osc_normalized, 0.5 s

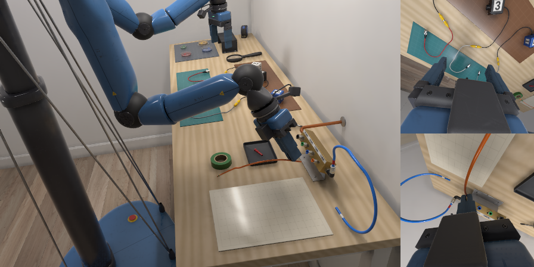R 421 -545 103, 28 -43 -86, 0 89 -45, 2. L 628 103 197, 0 0 -100, 0 -100 0, 94. Base. Camera -64 -1044 623, 36 76 -54, 86 -49 -11

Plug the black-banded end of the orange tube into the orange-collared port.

[0.155, 0.029, -0.003, -0.229, 0.191, -0.124, 1.00, 0.000, 0.000, 0.000, 0.000, 0.000, 0.000, -1.00, 0.000, 0.000, 0.000]
